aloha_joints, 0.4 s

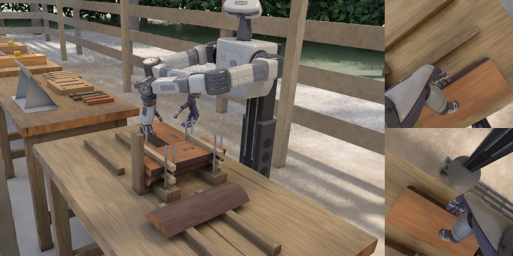R joints 76 20 -95 127 -113 100 108, 376 -53 106, 72 -10 -69, -70 -7 -71, 53, tips 15 13 124, 21 81 126, 4 81 125, -13 82 121, -28 83 109. L joints 86 11 -99 72 -79 76 -115, 514 -47 105, -70 -17 -69, -70 1 71, 53, tips 15 -13 124, 21 -81 125, 4 -81 125, -13 -81 122, -28 -84 109. Torso joints 757. Base. Camera 1240 1342 688, -52 -78 -35, -84 55 3
[1.507, 0.186, -1.735, 1.249, -1.378, 1.328, -2.004, 0.55, 0.015, -0.013, 0.124, 0.021, -0.081, 0.125, 0.004, -0.081, 0.125, -0.013, -0.081, 0.122, -0.028, -0.084, 0.109, 1.329, 0.345, -1.657, 2.212, -1.965, 1.742, 1.879, 0.55, 0.015, 0.013, 0.124, 0.021, 0.081, 0.126, 0.004, 0.081, 0.125, -0.013, 0.082, 0.121, -0.028, 0.083, 0.109, 0.757, 0.000, 0.000, 0.000]

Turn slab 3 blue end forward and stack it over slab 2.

[1.484, 0.182, -1.746, 1.236, -1.393, 1.307, -2.010, 0.55, 0.015, -0.013, 0.124, 0.021, -0.081, 0.125, 0.004, -0.081, 0.125, -0.013, -0.081, 0.122, -0.028, -0.084, 0.109, 1.306, 0.345, -1.683, 2.194, -2.005, 1.722, 1.868, 0.56, 0.015, 0.012, 0.124, 0.021, 0.082, 0.126, 0.004, 0.081, 0.125, -0.013, 0.082, 0.122, -0.028, 0.083, 0.109, 0.757, 0.000, 0.000, 0.000]
